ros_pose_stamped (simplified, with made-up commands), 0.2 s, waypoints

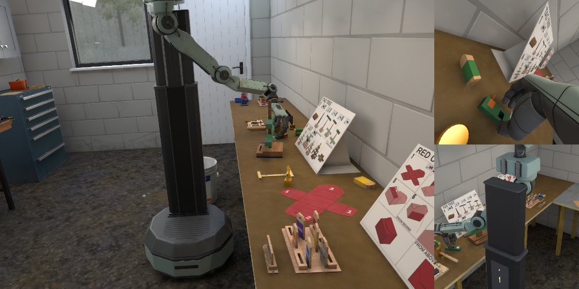R -9 600 50, 9 -19 -98, 90 44 -1, 40, tips 20 28 148, 30 87 150, 8 87 150, -13 48 79. Base. Camera 1824 230 601, -95 0 -32, 2 100 -6
pose: {position: {x: -0.0092, y: 0.6004, z: 0.0497}, orientation: {x: 0.525, y: 0.844, z: -0.057, w: 0.086}}
gripper: {position: 0.0404}
thumb: {thumb_x: 0.0198, thumb_y: 0.0276, thumb_z: 0.1483}
index: {index_x: 0.0304, index_y: 0.0872, index_z: 0.1498}
middle: {middle_x: 0.0080, middle_y: 0.0870, middle_z: 0.1496}
ring: {ring_x: -0.0135, ring_y: 0.0483, ring_z: 0.0792}
base: {forward: 0.0000, left: 0.0000, turn_left: 0.000}

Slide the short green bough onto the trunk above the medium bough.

pose: {position: {x: -0.0078, y: 0.5967, z: 0.0305}, orientation: {x: 0.525, y: 0.845, z: -0.057, w: 0.086}}
gripper: {position: 0.0318}
thumb: {thumb_x: 0.0199, thumb_y: 0.0366, thumb_z: 0.1463}
index: {index_x: 0.0304, index_y: 0.0812, index_z: 0.1488}
middle: {middle_x: 0.0080, middle_y: 0.0810, middle_z: 0.1476}
ring: {ring_x: -0.0135, ring_y: 0.0483, ring_z: 0.0772}
base: {forward: -0.0003, left: 0.0000, turn_left: 0.000}
